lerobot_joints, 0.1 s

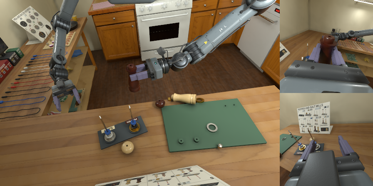R joints 15 43 -41 87 -9 15 38, 580 -171 186, 70 69 -18, 70 -71 0, 78. L joints 49 64 -102 114 26 17 -128, 427 100 275, 47 -88 -6, -88 -47 0, 39. Torso joints 700. Base. Camera 898 328 686, -64 -28 -71, -29 95 -11
{"right_j1.pos": 14.8, "right_j2.pos": 42.5, "right_j3.pos": -41.2, "right_j4.pos": 86.8, "right_j5.pos": -8.6, "right_j6.pos": 15.3, "right_j7.pos": 38.3, "right_grip.pos": 83, "left_j1.pos": 48.7, "left_j2.pos": 63.8, "left_j3.pos": -102.5, "left_j4.pos": 114.3, "left_j5.pos": 26.2, "left_j6.pos": 16.8, "left_j7.pos": -128.2, "left_grip.pos": 42, "t1.pos": 699.9, "forward.pos": 0.0, "left.pos": 0.0, "turn_left.pos": 0.0}

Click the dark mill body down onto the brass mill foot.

{"right_j1.pos": 14.8, "right_j2.pos": 42.5, "right_j3.pos": -41.2, "right_j4.pos": 86.7, "right_j5.pos": -8.6, "right_j6.pos": 15.3, "right_j7.pos": 38.3, "right_grip.pos": 83, "left_j1.pos": 47.5, "left_j2.pos": 63.0, "left_j3.pos": -102.3, "left_j4.pos": 114.1, "left_j5.pos": 28.2, "left_j6.pos": 16.3, "left_j7.pos": -128.4, "left_grip.pos": 34, "t1.pos": 700.0, "forward.pos": 0.0, "left.pos": 0.0, "turn_left.pos": 0.0}
